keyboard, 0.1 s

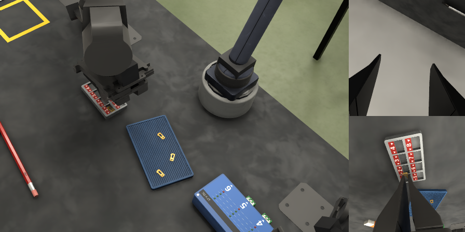R -57 577 438, 14 97 -18, 78 0 63, 5. L 128 460 84, -83 44 -34, 50 35 -79, 75. Camera 1457, 8 82 57, 99 -10 0

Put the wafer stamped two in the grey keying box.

R> f2 x1
